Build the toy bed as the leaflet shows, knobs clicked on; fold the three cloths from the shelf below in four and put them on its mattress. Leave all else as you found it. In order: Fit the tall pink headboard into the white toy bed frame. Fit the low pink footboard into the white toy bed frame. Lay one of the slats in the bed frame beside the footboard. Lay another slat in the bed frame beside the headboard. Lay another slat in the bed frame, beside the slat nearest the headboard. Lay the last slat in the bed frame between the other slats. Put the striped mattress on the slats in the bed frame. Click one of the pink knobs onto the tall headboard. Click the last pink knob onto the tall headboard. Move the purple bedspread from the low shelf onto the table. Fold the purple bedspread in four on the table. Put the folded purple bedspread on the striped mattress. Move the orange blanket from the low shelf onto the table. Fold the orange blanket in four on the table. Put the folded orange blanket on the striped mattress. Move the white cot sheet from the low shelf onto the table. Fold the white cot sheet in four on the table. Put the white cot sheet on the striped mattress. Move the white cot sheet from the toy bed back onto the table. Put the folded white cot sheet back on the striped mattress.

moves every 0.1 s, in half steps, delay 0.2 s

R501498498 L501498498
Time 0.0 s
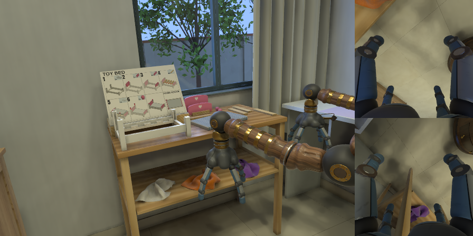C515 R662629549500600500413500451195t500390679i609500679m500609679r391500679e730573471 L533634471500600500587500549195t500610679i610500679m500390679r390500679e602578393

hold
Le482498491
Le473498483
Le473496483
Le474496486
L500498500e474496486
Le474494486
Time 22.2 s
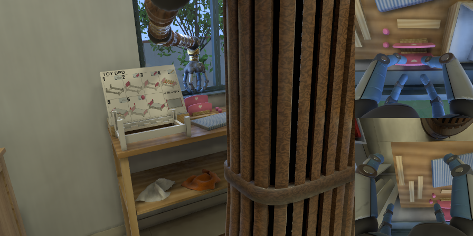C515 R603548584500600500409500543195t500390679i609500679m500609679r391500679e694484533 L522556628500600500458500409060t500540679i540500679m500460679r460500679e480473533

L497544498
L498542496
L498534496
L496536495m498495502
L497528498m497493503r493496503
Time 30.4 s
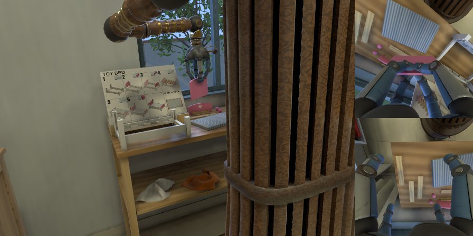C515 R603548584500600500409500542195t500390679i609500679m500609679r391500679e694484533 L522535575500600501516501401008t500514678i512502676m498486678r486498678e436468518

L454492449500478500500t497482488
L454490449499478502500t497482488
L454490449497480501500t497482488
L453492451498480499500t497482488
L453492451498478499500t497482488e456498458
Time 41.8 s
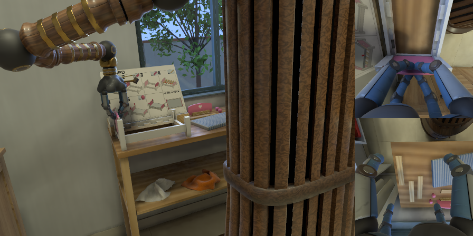C515 R603548584500600500409500543195t500390679i609500679m500609679r391500679e694484533 L423560515500600499592499462011t500516678i514503677m497485678r484497678e388487417

Lt500514500i515497501m502487500r486503500
Lt500516500i519497501m502484501r482502500
Lt500511501i513499502r488501501
Lt500504501
Lm500498501
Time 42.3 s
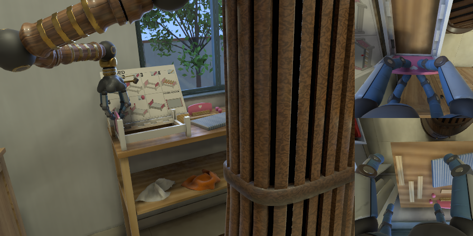C515 R603548584500600500409500543195t500390679i609500679m500609679r391500679e694485533 L423560514501600499592499462037t500530678i527500677m500473678r472499678e388487417

hold
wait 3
L501486498
L501472498
L501456498
L504446500
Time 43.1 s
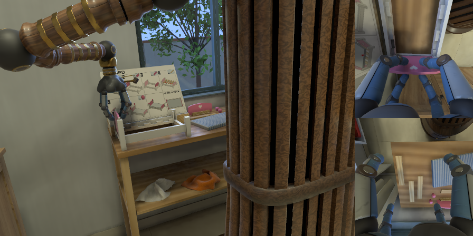C515 R603548584500600500409500543195t500390679i609500679m500609679r391500679e694485533 L423559514500600499592499462048t500534679i534500679m500467679r466500679e388487417

L517448506500506500500
L536456514500512500500
L557474522498518499500
L573490530500524500500e500494571
L581500533500528500500e503496580
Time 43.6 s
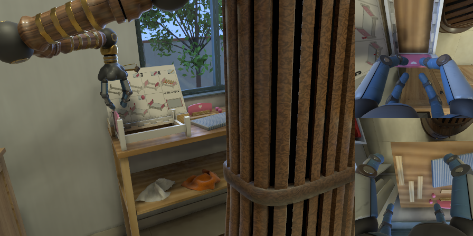C515 R603548584500600500409500543195t500390679i609500679m500609679r391500679e694485533 L427546516500600499591499458047t500534679i534500679m500467679r466500679e386481421

L581502533500528500500e508500584
L583502534501528498500e512506581
L583500534501528498500e515504583
L582500531501528498500
L581500533503528499500
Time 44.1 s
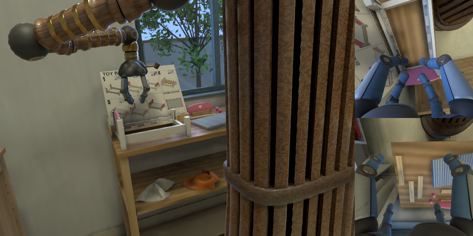C515 R603548584500600500409500543195t500390679i609500679m500609679r391500679e694484533 L449545526500600499577499436047t500534679i534500679m500467679r466500679e388481442

L581502533503528499500
L581502533501528498500e532502584
L581500533501526498500e536498585
L579500532501526498500e540498582
L577502535503528499500e544498580
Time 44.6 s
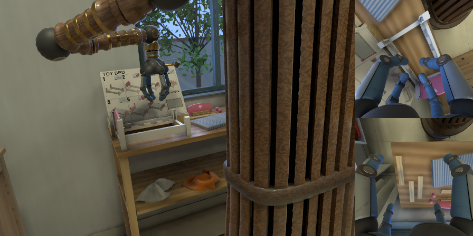C515 R603548584500600500409500543195t500390679i609500679m500609679r391500679e694484533 L471546535500600499557499418047t500534679i534500679m500467679r466500679e395482466

L575502539503528499500e548500578
L569504544501528498500e550498575
L564506553501530498500
L558506558503530499500
L554508563503530499500
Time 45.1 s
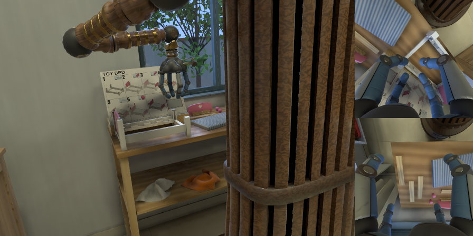C515 R603548584500600500409500543195t500390679i609500679m500609679r391500679e694484533 L493547547500600499534499406047t500534679i534500679m500467679r466500679e407481488

L552508567501530498500e557490563
L552508567501532498500
L551508566503532499500
L551508566503530499500
L550508567503530499500
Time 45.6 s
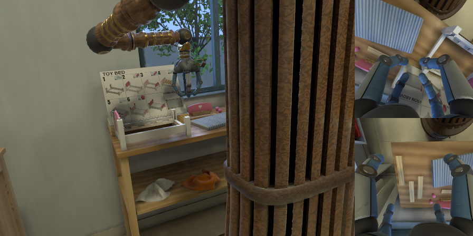C515 R603548584500600500409500543195t500390679i609500679m500609679r391500679e694484533 L507549563500600499508499400047t500534679i534500679m500467679r466500679e423479506

L550510567503530499500e569490549
L550510567503530499500e569490544
L547510568503530499500e573494542
L537512569503528499500e570500535
L526516571503524499500e569498533
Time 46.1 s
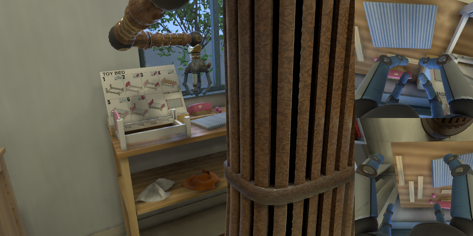C515 R603548584500600500409500543195t500390679i609500679m500609679r391500679e694484533 L521552582500600499478499402047t500534679i534500679m500467679r466500679e442477520

L511522571503514499500
L498526574
L488530575
L481532574
L482536555
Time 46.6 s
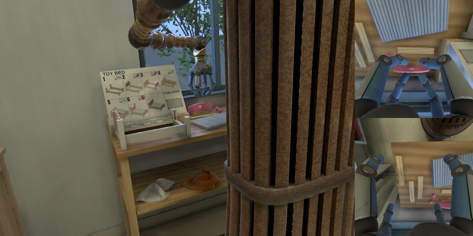C515 R603548584500600500409500543195t500390679i609500679m500609679r391500679e694484533 L529558605500600498458498409047t500534679i534500679m500467679r466500679e460477528

L488538533e542510508
L491534513
L493526503
L495516497
hold
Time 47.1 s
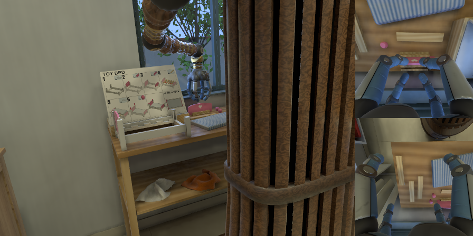C515 R603548584500600500409500543195t500390679i609500679m500609679r391500679e694484533 L527568618500600499459499409047t500534679i534500679m500467679r466500679e473480530

L499498497
hold
L499498497
L499502497
L498508496
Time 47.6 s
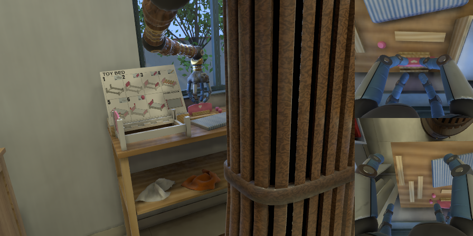C515 R603548584500600500409500543195t500390679i609500679m500609679r391500679e694484533 L526570618500600500459500409047t500534679i534500679m500467679r466500679e473481530

L498516496
L499522497
L500524496
L500522496
L499516497
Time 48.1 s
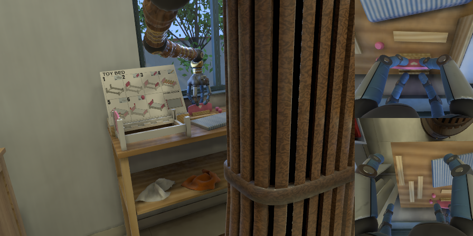C515 R603548584500600500409500543195t500390679i609500679m500609679r391500679e694484533 L526575618500600499459499409047t500534679i534500679m500467679r466500679e474483530

L499510497
hold
L498500496
hold
hold
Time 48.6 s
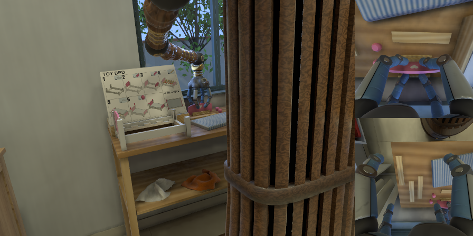C515 R603548584500600500409500543195t500390679i609500679m500609679r391500679e694484533 L526579618500600499459499409047t500534679i534500679m500467679r466500679e475486529

hold
hold
hold
L499496494
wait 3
Lt500495500i495500500m500505500r505500500
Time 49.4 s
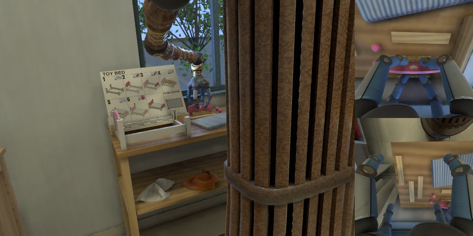C515 R603548584500600500409500543195t500390679i609500679m500609679r391500679e694484533 L526578618500600500459500409047t500534679i534500679m500467679r466500679e475486529

L499498497
Lt500495500i494500500m500505500r505500500
Lt500495500i494500500m500506500r505500500
Lt500495500i494500500m500505500r505500500
Lt500495500i494500500m500506500r505500500
Lt500495500i494500500m500506500r505500500
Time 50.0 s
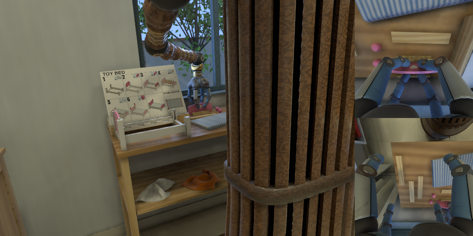C515 R603548584500600500409500543195t500390679i609500679m500609679r391500679e694484533 L526578618500600500459500409035t500527679i528500679m500473679r472500679e475486529

Lt500495500i494500500m500506500r505500500
Lt500495500i494500500m500506500r506500500
Lt500494499i493500499m500506499r506500499
Lt500494499i493500499m500507499r506500499
Lt500499500i497500499m500503499r501500500
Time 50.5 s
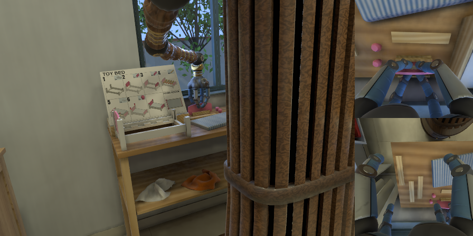C515 R603548584500600500409500543195t500390679i609500679m500609679r391500679e694484533 L526578618500600500459500409018t500519679i519500680m500481680r480500679e475486529

Lt500494497i490499494m501511494r509501495
Lt500488493i482499489m501519488r518501489
Lt500484490i477498485m502524484r523501485
Li479497487m503522486r520503487
Li482496488m504521487r519504488
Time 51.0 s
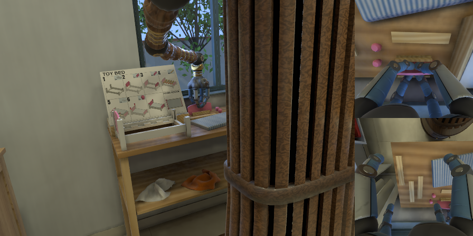C515 R603548584500600500409500543195t500390679i609500679m500609679r391500679e694484533 L526579618500600500459500409010t500515679i513502678m498485678r485498678e475486529

Li482495488m505521487
Lr519505488
hold
hold
Li482494489m506521487r519506488
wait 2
L499492497
L499488497t499486491i482493489m507521487r519507489
L499482497
L499478497t499486491i482492489r519508489
L498476496
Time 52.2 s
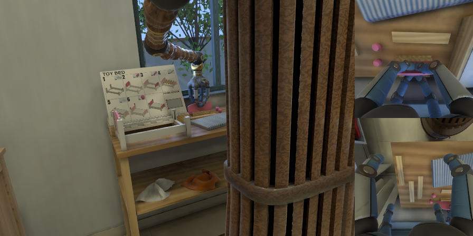C515 R603548584500600500409500543195t500390679i609500679m500609679r391500679e694484533 L526578618500600500459500409008t500514678i512503677m497486678r486498677e475485529

L498476496
L499480497t499485491i482491488m508521487r519509488
L499486497e510490504
L499492497e511490505
Lt499485491i482490489r519510488
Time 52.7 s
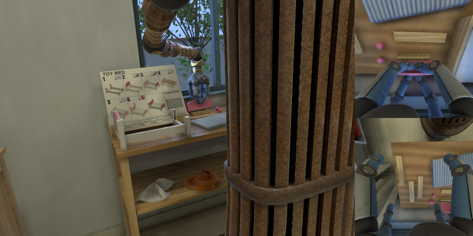C515 R603548584500600500409500543195t500390679i609500679m500609679r391500679e694484533 L526573618500600500459500409008t500514678i512503677m498486678r486498677e473483530

hold
Lt499485491m509521487r519511488
L498496496
L498488496
L499478497t499485491i482489489r518512488
L499466497t499485491
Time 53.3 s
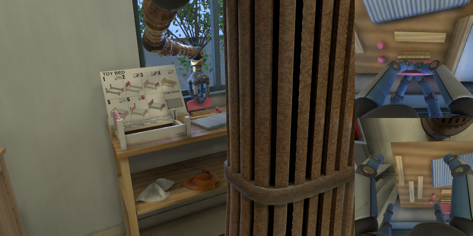C515 R603548584500600500409500543195t500390679i609500679m500609679r391500679e694484533 L526571618500600500459500409008t500514678i512502678m498486678r486498677e473482530

L499456494t499485491i482488489m510520487r518513488
L501452484500496500500t499485490i482488488
L504456472500490500500t499485490
L505466458500484500500t499485490i482487488
L509476449500478500500t499485491r518514488e468494491
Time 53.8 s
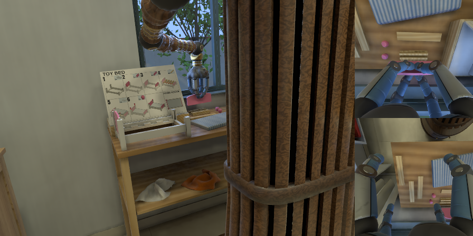C515 R603548584500600500409500543195t500390679i609500679m500609679r391500679e694484533 L526562617500600500460500408008t500514678i512502678m498486678r486498677e469478530

L511480443498476499500t499485491m511520487e469492492
L509480442498476499500t499485491
L509482442498478499500t498485491i482486489
L509482442498478499500t498485491
L511480443498476499500t498485490i482486488
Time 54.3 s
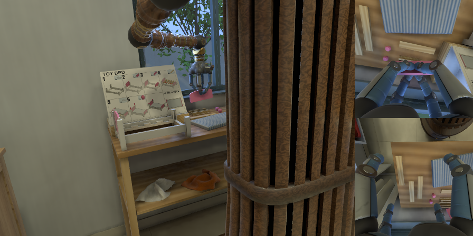C515 R603548584500600500409500542195t500390679i609500679m500609679r391500679e694484533 L529555604500600501479501402009t500514678i512502678m498486678r486498677e458476527

L509480442497476501500t498485490m512520487
L509482442497476501500t498485490e482502491
L508484443498476499500t498485490e481496493
L501484446498478499500t498485491e480502490
L495486449498478499500t498485491e480504490
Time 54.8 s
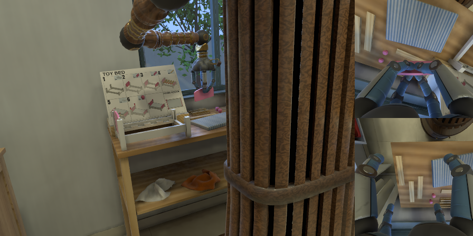C515 R603548584500600500409500543195t500390679i609500679m500609679r391500679e694484533 L532551588500600501501501400009t500514677i512502678m498486678r486498677e449477523

L490490453498476499500t498485490e479504489
L482492458497476501500t498485490m513520486e476508485
L474494462499478502500t498484490
L469496466500478500500t498485490
L467498467498476499500t498485491m513520487
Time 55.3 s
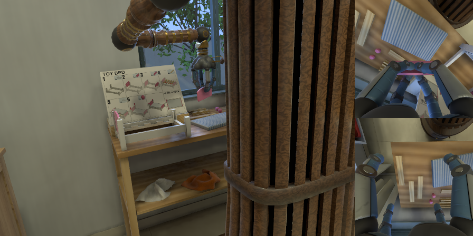C515 R603548584500600500409500542195t500390679i609500679m500609679r391500679e694484533 L530548575500600500524500403009t500514677i512502678m498486678r486498677e442478519

L467498467498476499500t498485491
L467498467500478500500t498484490e469506478
L466498468499478502500t498484490e469502478
L464498467497476501500t498484490e470506476
L466498468498476499500t498484490
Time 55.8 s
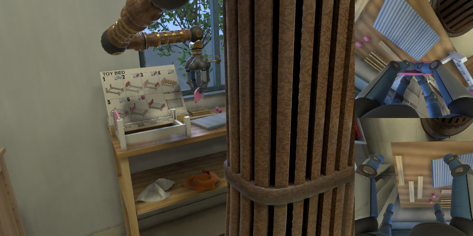C515 R603548584500600500409500543195t500390679i609500679m500609679r391500679e694484533 L521547567500600501544500410009t500515678i512502678m498486678r486498677e432480512

L466498468500476500500t498484490
L467496467500478500500t498484490
L465498466500478500500t498484490
L464498467499476502500t498484490
L466498468499476502500t498484490e473506471
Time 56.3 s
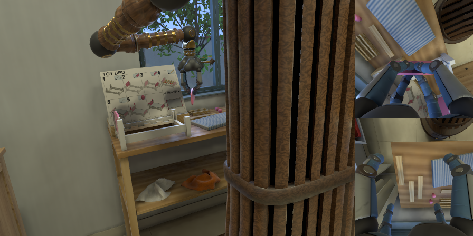C515 R603548584500600500409500543195t500390679i609500679m500609679r391500679e694484533 L513547559500600500562500421009t500514677i512502678m498486678r486498677e423483504

L467498467500478500500t498484490e472500470
L467498467498478499500t498484490
L466498468498476499500t498484490
L466498468500476500500t498484490
L467498467499478502500t498484490
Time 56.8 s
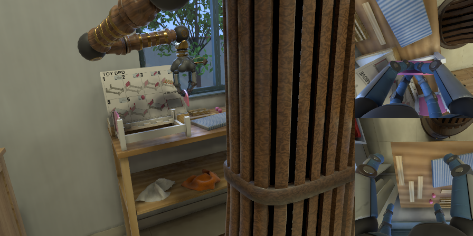C515 R603548584500600500409500543195t500390679i609500679m500609679r391500679e694485533 L503547550500600500579500439009t500514677i512502678m498486678r486498677e414485495

L471498472499480502500t498484490
L475498477500484500500t498484490
L481498481500488500500t498484490
L487498487499492502500t498484490
L493498493t498484490
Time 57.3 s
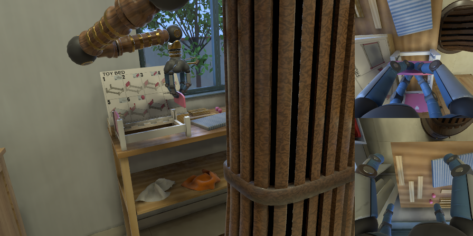C515 R603548584500600500409500543195t500390679i609500679m500609679r391500679e694484533 L494547542500600500590500456009t500514677i512502678m498486678r486498677e408488485

Lt498484490
Lt498484490
Lt498484490
Lt498484490
L500502496t498484490e497500498
L500506496t498484490
L501508498t497484490
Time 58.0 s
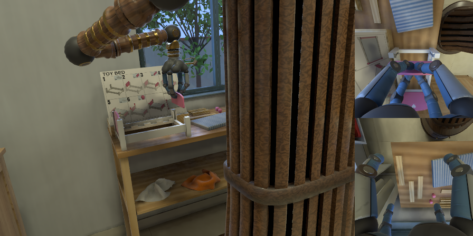C515 R603548584500600500409500543195t500390679i609500679m500609679r391500679e694484533 L493547541499600500591500459009t500514677i512502678m498486678r486498677e407488484

L503512499t497484490
L504516498501498498500t497484490
L504518498t497484490
L503518499t497484490
L503518499t497484490e503504502
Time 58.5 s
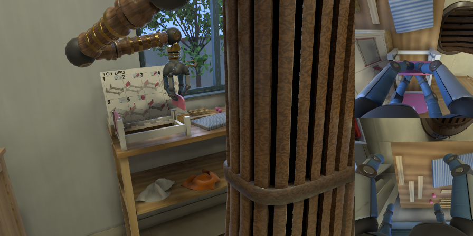C515 R603548584500600500409500543195t500390679i609500679m500609679r391500679e694484533 L494550541500600500591500459009t500514677i512502678m498486678r486498677e407490484

L501516498t497484490
L499512497t497484489
L499510497t497483489
L499506497t497484490
L499502497t497484490
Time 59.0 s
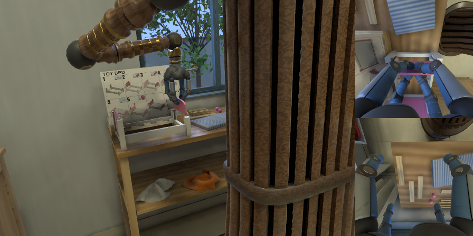C515 R603548584500600500409500543195t500390679i609500679m500609679r391500679e694484533 L494555541500600500592500460009t500514677i512502678m498486678r486498677e408492483

Lt497484489
Lt497484489
Lt497484489
Lt497484490
L499502497t497484490
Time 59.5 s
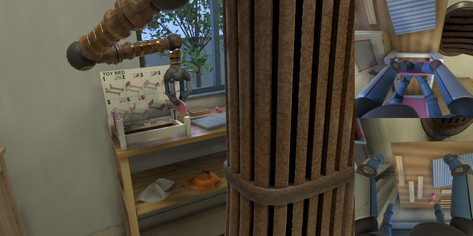C515 R603548584500600500409500543195t500390679i609500679m500609679r391500679e694484533 L494556541500600500592500460009t500514677i512502678m498486678r486498677e408493483

L499504497t497484490
L499506497t497483490
L499508497t497483490
L498508499t497483489
L498508499t497484489
L499510497t497484489i481486487
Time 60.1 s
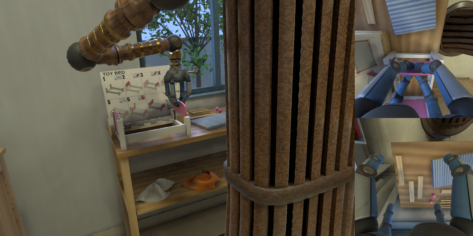C515 R603548584500600500409500543195t500390679i609500679m500609679r391500679e694484533 L494558541500600500592500460008t500514677i512502678m499486678r486498677e408494483

L499510494t497484489m513521486
L498508496t497484489
L499510497t497484489
L499510497t497484490
L499510497t497484490
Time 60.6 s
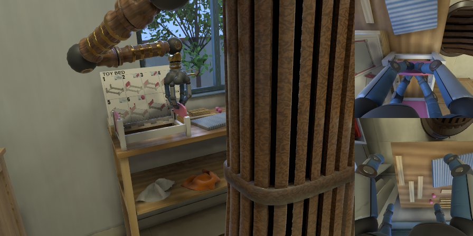C515 R603548584500600500409500543195t500390679i609500679m500609679r391500679e694484533 L494560541500600500592500460008t500514677i512502678m499486678r486498677e409495482

L499510497t497484490
L499510497t497484490
L499508497t497484490e501498503
L499508497t497484489
L499510497t497484489
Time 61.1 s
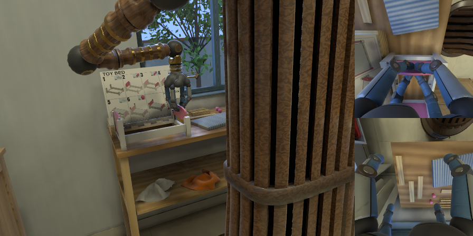C515 R603548584500600500409500543195t500390679i609500679m500609679r391500679e694484533 L494564541500600500592500460009t500514677i512502678m499486678r486498677e409497481

L499510497t497484490
L499508497t497484490
L499508497t497484490
L499510497t497484490
L499510497t497484490
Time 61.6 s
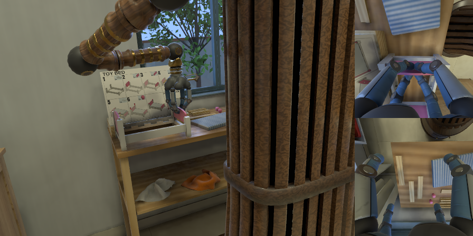C515 R603548584500600500409500543195t500390679i609500679m500609679r391500679e694484533 L494566541500600500592500460009t500514677i512502678m499486678r486498677e409497481

L499508497t497484490
L499508497t497484490
L499510497t497484490
L499510497t497484490
L499510497t497484490
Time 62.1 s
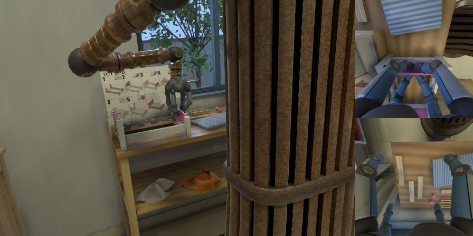C515 R603548584500600500409500543195t500390679i609500679m500609679r391500679e694484533 L494569541500600500592500460009t500514677i512502678m499486678r486498677e410499481

L499508497t497484490
L499510497t497484490
L499512497t497484490
L499498497t497484490
Lt497484490
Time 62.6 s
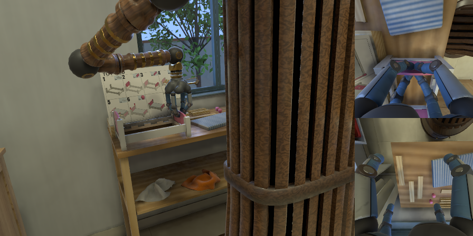C515 R603548584500600500409500543195t500390679i609500679m500609679r391500679e694484533 L494571541500600500592500460008t500514677i512502677m499486678r486498677e410500480

Lt497484490
Lt497484490
Lt497484490
Lt497484490
L499500497t498491495i489495494m505512493r510505494
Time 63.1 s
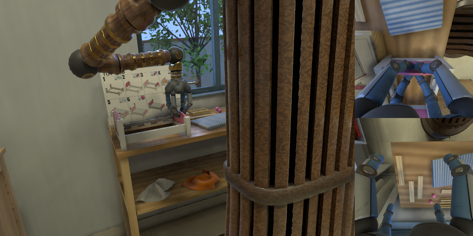C515 R603548584500600500409500542195t500390679i609500679m500609679r391500679e694484533 L494571541500600500592500460008t500514677i513502677m499486678r486498677e410500480

Lt500499500i499499500m501501500r501501500
Lt500501500i501500500m500499500r499500500
Lt500501500i502499500m501499500r499501500
Lt500502499i502499499m501498499r498501499
Lt500502499i503499499m501498499r498501499
Lt500509500i511498500m502490500r491502500
Lt500517501i520497501m502482501r482503502
Lt500519501i520498502m502480501r480502502
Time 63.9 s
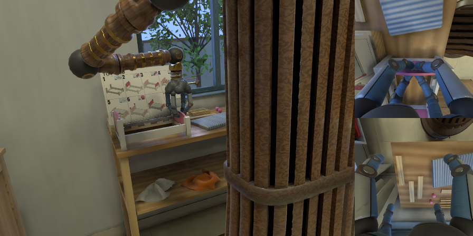C515 R603548584500600500409500543195t500390679i609500679m500609679r391500679e694484533 L494571541500600500592500460016t500518677i516503677m498483677r483498676e410500480

Lt500517501i518499502m501482501r482501502
Lt500509501
hold
hold
hold
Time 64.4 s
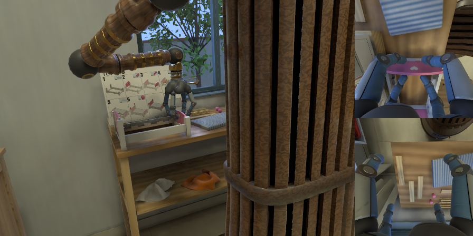C515 R603548584500600500409500543195t500390679i609500679m500609679r391500679e694484533 L494571541500600500592500460063t500542679i540500679m500459679r459500679e410500480

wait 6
L498488499
L499476497
L499462497
L501454498
L512454508e504472527
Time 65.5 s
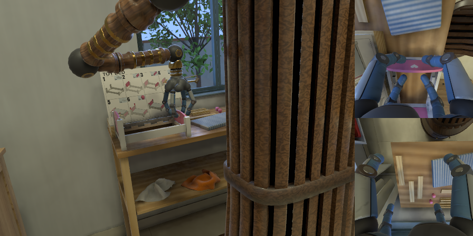C515 R603548584500600500409500543195t500390679i609500679m500609679r391500679e694484533 L494568541500600500592500460066t500543679i542500679m500457679r457500679e410499480

L524460518e517476540
L538478529500502500500e533490549
L552494538e544500557
L557504544500502500500e554502561
L561504546500502500500e555500559
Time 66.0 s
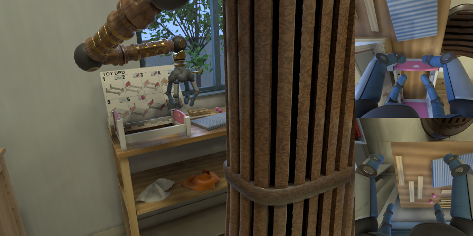C515 R603548584500600500409500543195t500390679i609500679m500609679r391500679e694484533 L501558547500600500591500459066t500543679i542500679m500457679r457500679e413494488

L560506543e557500556
L560506543e558502551
L559506545503502499500e557498548
L556506546e558496547
L550510548e555498540
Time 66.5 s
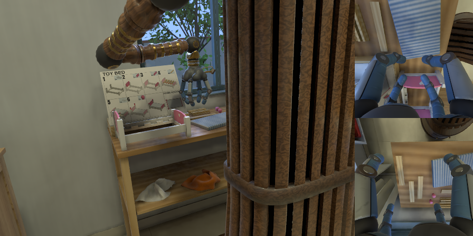C515 R603548584500600500409500543195t500390679i609500679m500609679r391500679e694484533 L518560560500600499591500458066t500543679i542500679m500457679r457500679e428494504

L538514553
L522518559
L508524565
L500528567503502499500e536498521
L495528568e536496521
